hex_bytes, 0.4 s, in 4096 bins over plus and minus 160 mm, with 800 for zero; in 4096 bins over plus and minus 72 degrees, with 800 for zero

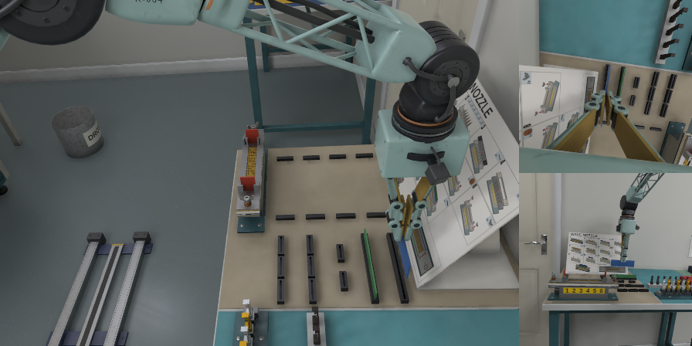R 209 642 531, 0 100 0, -100 0 4, 2. Camera 766, -6 67 74, 100 9 0

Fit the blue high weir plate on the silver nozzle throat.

514B5D5F38037E4801FFE
